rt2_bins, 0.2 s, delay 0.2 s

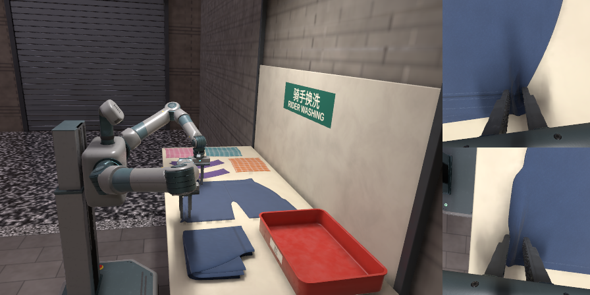R 421 -195 14, 1 1 -100, 100 0 1, 26. L 534 189 15, 1 0 -100, -100 0 -1, 25. Base. Camera 304 -1551 775, 20 94 -29, 98 -19 4

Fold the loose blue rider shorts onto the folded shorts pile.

0 129 127 127 129 127 128 224 130 127 128 128 128 128 224 128 128 128
